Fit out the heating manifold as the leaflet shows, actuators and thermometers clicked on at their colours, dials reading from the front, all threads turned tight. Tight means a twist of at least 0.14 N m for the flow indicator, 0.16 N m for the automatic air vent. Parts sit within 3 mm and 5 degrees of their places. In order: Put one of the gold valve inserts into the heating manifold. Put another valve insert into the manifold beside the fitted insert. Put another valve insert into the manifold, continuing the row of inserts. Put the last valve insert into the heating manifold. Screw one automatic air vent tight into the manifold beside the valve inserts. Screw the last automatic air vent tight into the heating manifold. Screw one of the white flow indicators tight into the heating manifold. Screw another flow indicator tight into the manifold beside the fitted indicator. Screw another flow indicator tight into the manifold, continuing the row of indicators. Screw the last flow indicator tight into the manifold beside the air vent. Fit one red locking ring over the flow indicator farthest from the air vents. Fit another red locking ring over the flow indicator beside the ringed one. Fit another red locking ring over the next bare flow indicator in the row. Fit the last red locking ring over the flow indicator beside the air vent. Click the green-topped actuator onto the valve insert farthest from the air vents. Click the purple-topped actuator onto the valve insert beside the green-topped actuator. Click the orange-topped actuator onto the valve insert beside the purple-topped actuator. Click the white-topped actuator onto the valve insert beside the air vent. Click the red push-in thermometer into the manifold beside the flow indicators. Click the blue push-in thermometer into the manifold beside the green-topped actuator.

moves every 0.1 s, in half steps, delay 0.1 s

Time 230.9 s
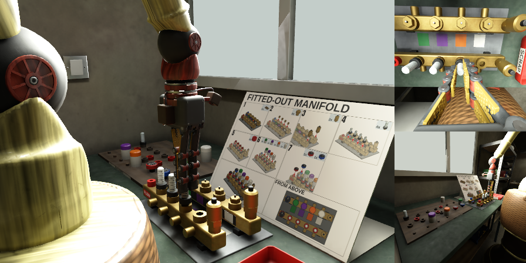C514 R489563407499600499560500420012e453407363

hold
R499502499500550500500
R499502499501600499500
R499502499501620499500
R499502499500622500500
R499502499500624500500
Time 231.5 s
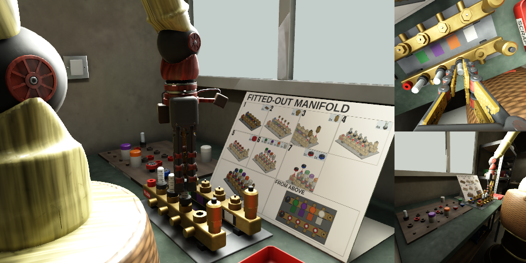C514 R489563407500600500508500400012e453407362

R499502499500624500500
R497502497500624500500
R497502497500624500500
R497502497500624500500
R497502497500624500500
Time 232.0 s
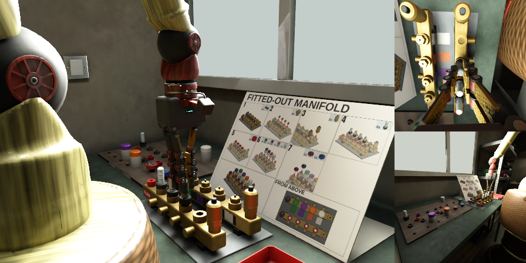C514 R489563407500600500414500449012e453407363

R497502497500624500500
R496502499500624500500
R496502499500624500500
R497500500500624500500
R497500500500624500500
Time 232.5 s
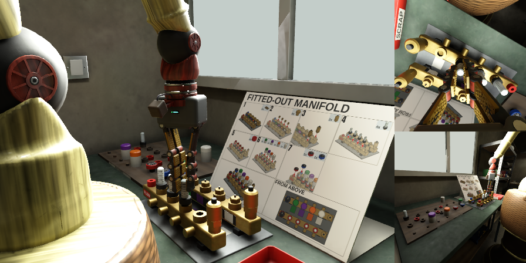C514 R489563407500600499416500555012e453406363

R497500500500624500500
R497500500500624500500
R497500500500624500500
R497500500500624500500
R497500500500624500500
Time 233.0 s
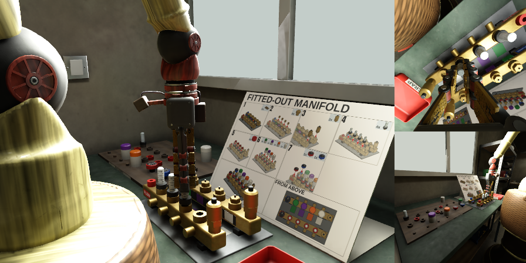C514 R489563407500600499513501599012e453406363

R497500500500624500500
R497500500500624500500
R497500500500624500500
R497500500500624500500
R499500499500624500500
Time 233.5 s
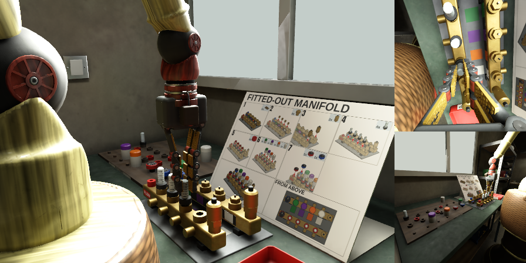C514 R489563407500600499595501532012e453406363

R499500499500616500510
R499500499500576500500
hold
hold
R499498499
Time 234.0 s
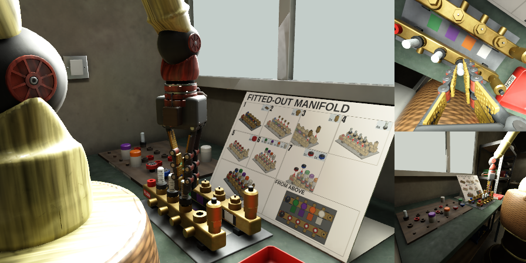C514 R489563407499600499590500456014e454406363

hold
R500496497500492500500
R500496497500452500500
R499498499500406500500
R497498497500382500500
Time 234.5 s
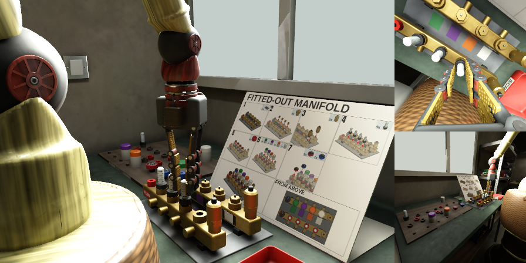C514 R489563407499600499592500462022e454406363

R499498496500376500500
R500496497501376501500
R500496497501378501500
R499496499500378500500
R499498499500376500500
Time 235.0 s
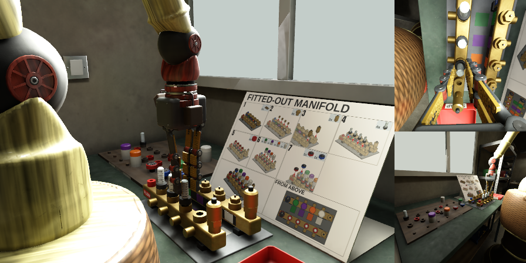C514 R489564407499600499578501563022e454406364

R499498499500376500500
R500498497500378500500
R500496497500378500500
R499496496500378500500
R499496496501376501500
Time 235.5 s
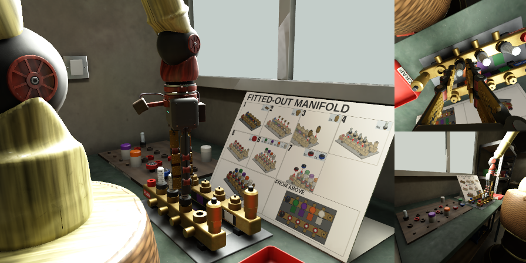C514 R489564407500600499467501594022e454406364

R499498499501376501500
R499498499500378500500
R499498499500378500500
R500496497500376500500
R500496497500376500500
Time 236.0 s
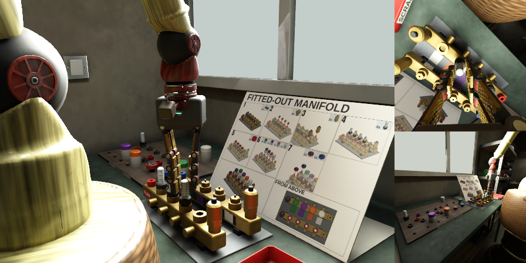C514 R489564407500600499402500522022e454406364

R499498496500378500500
R497498497500378500500
R499498499500378500500
R499496499501376499500
R500496497501376501500e499504496
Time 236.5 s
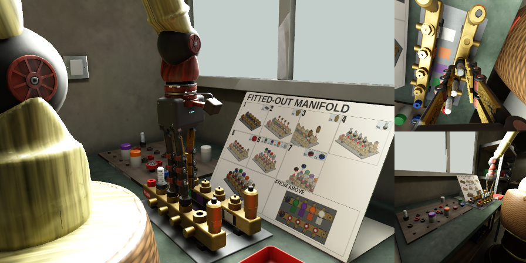C514 R489564407500600499447499415022e454406364

R499496496500378500500
R499498496500378500500
R499496499500384500485
R499498499500426500500
hold
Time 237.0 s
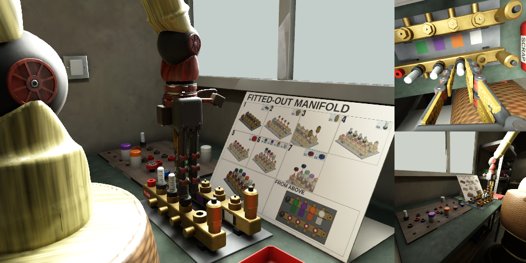C514 R489563407500600499552499414022e454406363

hold
hold
hold
hold
hold
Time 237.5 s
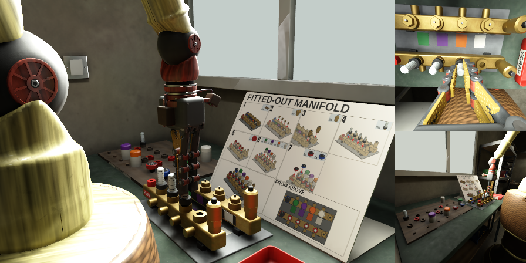C514 R489564407500600499561499421013e454406363

hold
hold
hold
hold
R499496499500548500500
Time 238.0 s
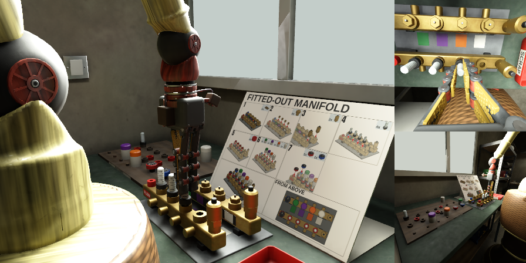C514 R489564407500600499561499421012e454406363

R499496499500598500500
R499496499500622500500
R499496499501624499500
R497496497501624499500
R497496497500624500500
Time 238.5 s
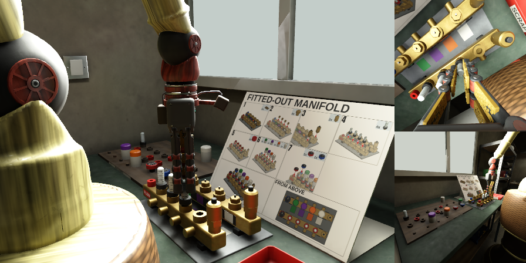C514 R489564407500600499488499401012e454406363

R497496497500624500500
R497496497500624500500
R497496497500626500500
R497496497500626500500
R496496499500624500500
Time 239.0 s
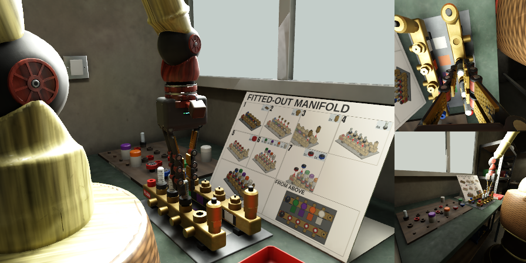C514 R489564407500600499405500468012e454406363

R497496500500624500500
R497496500500624500500
R497496500501624499500
R497496500500624500500
R497496500500624500500
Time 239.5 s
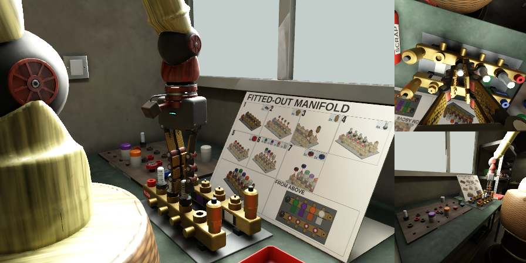C514 R489564407500600499430500571012e454406364

R497496500500624500500
R497496500500624500500
R497496500500626500500
R497496500500626500500
R497496500500624500500
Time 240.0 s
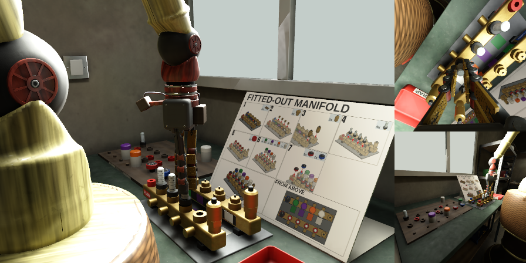C514 R489564407499600499534501594012e454406364

R499496499500624500500
R499496499500624500500
R499496499500624500500
R499496499500624500500
R499496499500616500510
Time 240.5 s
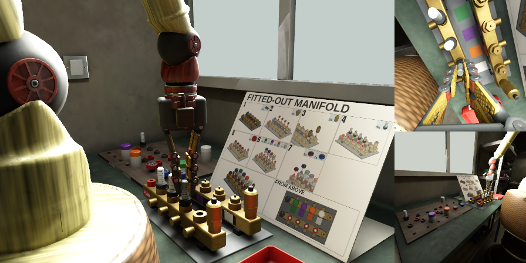C514 R489564407499600500599501511012e454406364

R499496499500574500500
R499496499500528500500
hold
hold
hold
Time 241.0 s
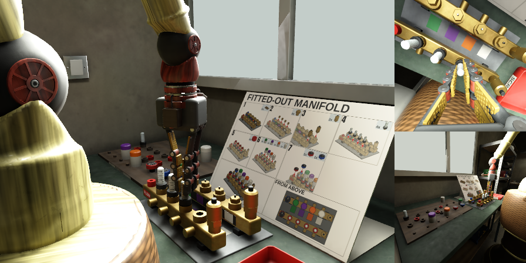C514 R489564407500600500590500456014e454406364

hold
hold
R499498496500492500500
R500498497500450500500
R499498499500406500500
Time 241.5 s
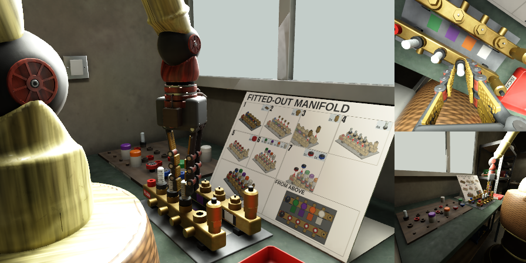C514 R489564407500600500591500458022e454406364

R499496499500382500500
R497496497500378500500
R499496496500378500500
R500498497500376500500
R500498497500376500500
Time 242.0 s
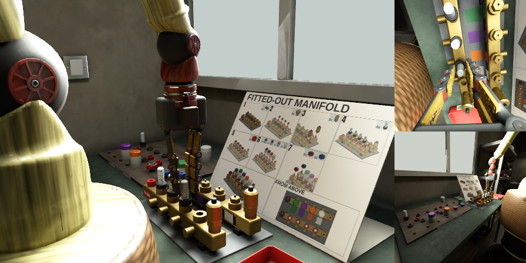C514 R489564407500600499585501553022e454406364

R500498497500378500500
R497496497500378500500
R497496497500376500500
R500498497500376500500
R500498497500378500500
